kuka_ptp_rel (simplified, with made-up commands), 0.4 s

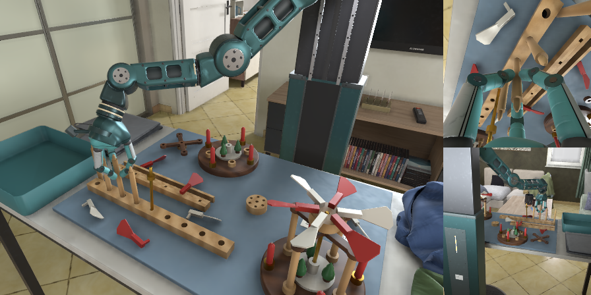R joints 47 40 48 32 -62 124, 496 -370 115, 0 0 -100, -100 0 0, 8, tips 0 -13 151, 10 6 152, -10 6 151. Torso joints 777. Base. Camera 892 179 566, -74 -43 -52, -51 86 1

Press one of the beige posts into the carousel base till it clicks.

PTP_REL {A1 2.37, A2 -9.26, A3 22.40, A4 -0.41, A5 -14.12, A6 4.05}
GRIP(0.0)
